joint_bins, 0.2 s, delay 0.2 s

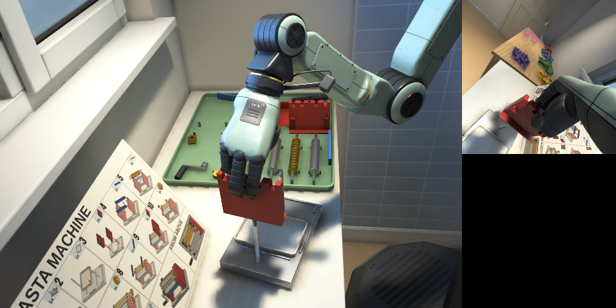R joints -81 27 106 18 -96 -38, 107 610 237, 15 13 -98, -55 83 3, 8, tips 19 42 148, 30 68 150, 7 68 150, -14 51 67. Torso joints 688. Base. Camera -371 912 720, 70 -40 -59, -56 -82 -11

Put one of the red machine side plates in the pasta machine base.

128 127 127 128 130 127 0 128 128 128 128 128 128 128 128 128 128 128 128 128 128 128 128
